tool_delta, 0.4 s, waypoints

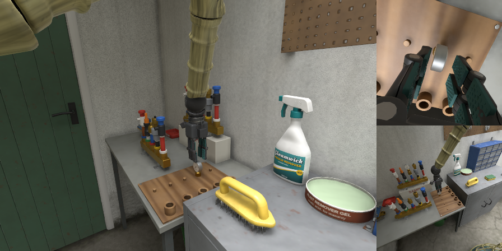R 26 352 753, 1 100 -1, 86 0 52, 34. Camera 449, -1 28 96, 100 4 0

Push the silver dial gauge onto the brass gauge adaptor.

R501500552
